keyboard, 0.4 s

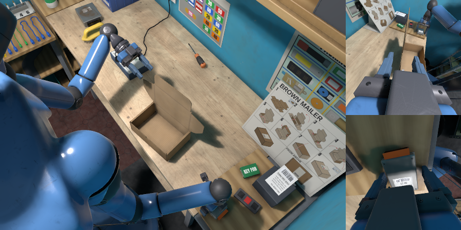R 164 1155 243, 0 100 0, -76 0 -65, 92. L -117 915 742, 68 42 -60, -67 1 -74, 50. Base. Camera 1188, 0 87 50, 100 0 0

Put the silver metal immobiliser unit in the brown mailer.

R> x40
